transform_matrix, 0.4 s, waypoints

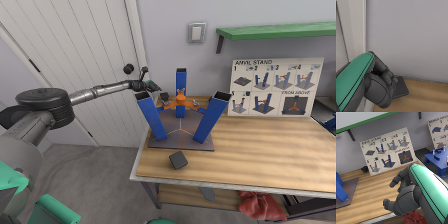R 339 -389 250, 27 77 -58, 96 -24 12, 18, tips 15 24 124, 15 70 125, 6 44 74, -10 40 66, -21 39 59. L 751 338 99, 42 -64 -65, -83 -56 1, 0, tips 21 -44 80, 17 -48 124, 6 -43 75, -10 -40 67, -23 -39 60. Base. Head 21 32. Camera 154 32 473, 70 30 -65, 35 -93 -6
right matrix: 0.046 0.962 0.268 0.339 0.590 -0.243 0.770 -0.389 0.806 0.123 -0.579 0.250; gripper: 0.018; thumb: 0.015 0.024 0.124; index: 0.015 0.070 0.125; middle: 0.006 0.044 0.074; ring: -0.010 0.040 0.066; little: -0.021 0.039 0.059
left matrix: 0.364 -0.831 0.420 0.751 -0.535 -0.556 -0.636 0.338 0.762 0.007 -0.647 0.099; gripper: 0.000; thumb: 0.021 -0.044 0.080; index: 0.017 -0.048 0.124; middle: 0.006 -0.043 0.075; ring: -0.010 -0.040 0.067; little: -0.023 -0.039 0.060
base: 0.000 0.000 0.000
head: 0.366 0.560

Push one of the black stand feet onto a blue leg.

right matrix: 0.046 0.962 0.268 0.339 0.590 -0.243 0.770 -0.389 0.806 0.123 -0.579 0.249; middle: 0.006 0.044 0.073
left matrix: 0.361 -0.825 0.434 0.752 -0.528 -0.565 -0.634 0.339 0.768 -0.001 -0.640 0.097; index: 0.017 -0.047 0.125; ring: -0.010 -0.039 0.067
